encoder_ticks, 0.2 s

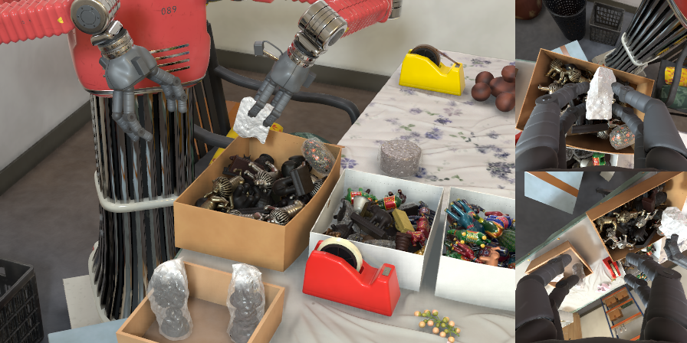R joints 101 35 -79 96 101 -79 -54, 558 -56 311, 14 41 -90, -47 83 30, 79, tips 18 -51 147, 18 44 147, -18 44 147, -18 -44 147. L joints 97 53 -84 103 121 -88 25, 446 182 245, -29 -41 -87, -89 46 8, 28, tips 19 21 146, 18 -23 146, -18 -25 146, -18 23 146. Torso joints 378. Camera 1972 -308 1042, -82 26 -51, 29 96 2
3201,2442,1150,3136,3192,1153,1429,79,18,-51,147,18,44,147,-18,44,147,-18,-44,147,3147,2651,1088,3218,3427,1044,2334,28,19,21,146,18,-23,146,-18,-25,146,-18,23,146,378

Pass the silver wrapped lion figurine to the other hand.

3165,2460,1181,3153,3204,1200,1343,67,18,-43,147,18,40,147,-18,40,147,-18,-40,147,3109,2640,1113,3137,3488,1060,2282,13,18,-10,130,18,20,120,-18,22,120,-18,-22,120,378
